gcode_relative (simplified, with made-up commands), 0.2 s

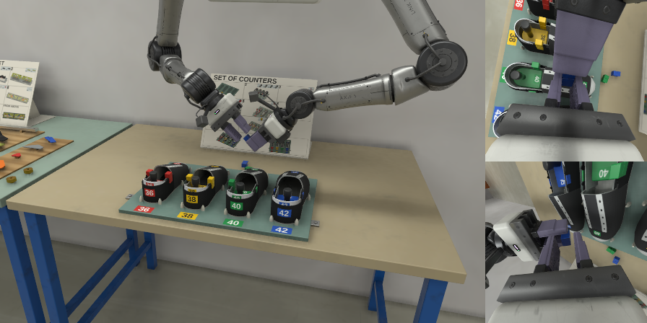R 162 -25 197, 0 71 -70, 0 -70 -71, 27. L 160 13 169, 0 -71 -70, -100 0 0, 17. Base. Camera 1134 217 538, -89 -22 -39, -24 97 2

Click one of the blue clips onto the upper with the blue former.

T1 G91 G1 X-0.2 Y6.6 Z-7.1 A0.4 B-0.2 C0.0 S26.8
T2 G91 G1 X0.0 Y0.0 Z0.0 A0.0 B0.0 C0.0 S0.0
